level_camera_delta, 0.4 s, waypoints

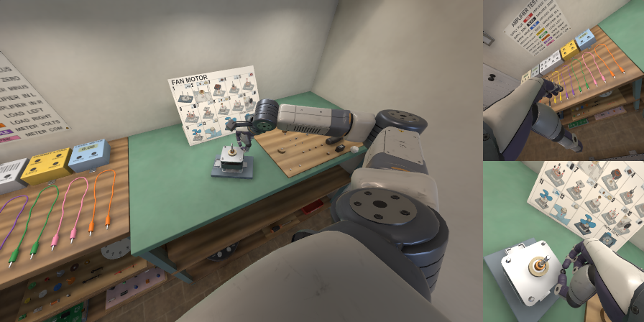R 2 450 494, -7 99 -8, -40 5 91, 4, tips 17 33 106, 18 59 107, 7 45 63, -10 42 56, -22 42 51. L -518 226 -49, 0 100 0, 59 0 -81, 96, tips 15 12 123, 21 -106 124, 4 -106 125, -13 -107 122, -28 -104 102. Base. Camera 530, 0 73 69, 100 0 0

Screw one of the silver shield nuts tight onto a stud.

R498500501507417507501t500501500i500502500m500499510r500499508l500499505 L500500500500500500500 B500500500
